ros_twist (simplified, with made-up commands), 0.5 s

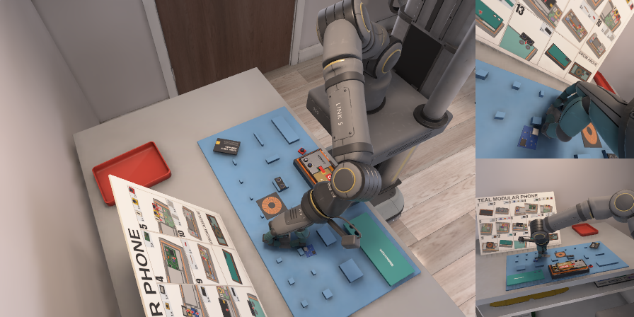R 509 307 824, 7 12 -99, 89 -46 1, 9, tips 15 23 91, 15 54 92, 6 37 55. Base. Camera 684 509 1490, -23 -54 -81, -89 45 -4

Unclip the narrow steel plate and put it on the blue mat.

twist: {linear: {x: -0.001, y: 0.000, z: 0.019}, angular: {x: 0.00, y: 0.00, z: 0.00}}
gripper: {position: 0.013}
thumb: {thumb_x: -0.001, thumb_y: -0.013, thumb_z: 0.003}
index: {index_x: -0.001, index_y: 0.011, index_z: 0.003}
middle: {middle_x: 0.000, middle_y: 0.000, middle_z: 0.000}
cmd_vel: {linear: {x: 0.000, y: 0.000}, angular: {z: 0.000}}
